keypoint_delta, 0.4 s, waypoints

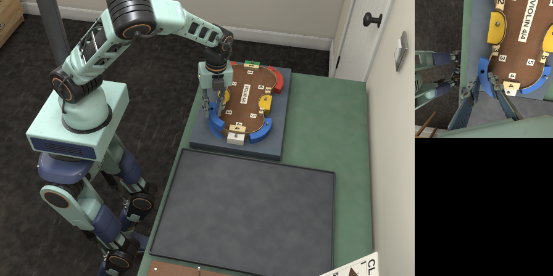R 17 1039 1042, -4 100 -1, 98 5 20, 24. Base. Camera 1150, 0 75 66, 100 0 0

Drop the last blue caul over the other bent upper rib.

R502508501508500500487499495 B500500500
